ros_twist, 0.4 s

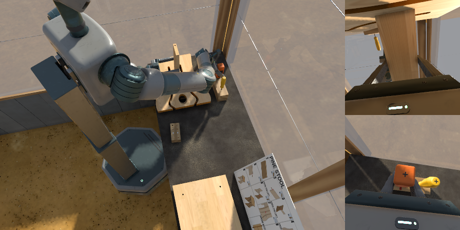R 767 -152 841, 50 -28 -82, -50 -87 0, 42. L 565 85 894, 87 -50 4, 50 87 0, 100. Base. Camera -110 -730 2099, 29 39 -88, 75 -66 -5

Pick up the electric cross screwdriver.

right_twist: {linear: {x: 0.000, y: 0.000, z: 0.109}, angular: {x: 0.00, y: 0.00, z: 0.00}}
right_gripper: {position: 0.032}
left_twist: {linear: {x: 0.002, y: 0.000, z: 0.053}, angular: {x: -0.02, y: -0.03, z: 0.01}}
left_gripper: {position: 0.090}
cmd_vel: {linear: {x: 0.000, y: 0.000}, angular: {z: 0.000}}
